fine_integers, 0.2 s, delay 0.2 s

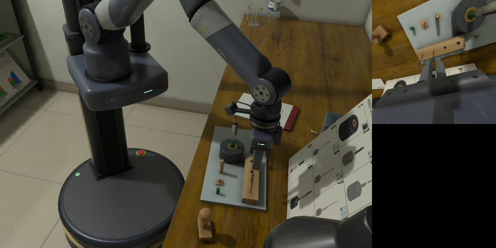R 607 203 102, 2 -1 -100, -75 66 -2, 13. Base. Camera 1078 -259 716, -69 38 -61, 47 88 1
60682,20271,10179,-12971,28480,-268,1255,0,0,0

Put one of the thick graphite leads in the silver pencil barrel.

60648,20319,10159,-12979,28500,-276,535,-13,-2,-1
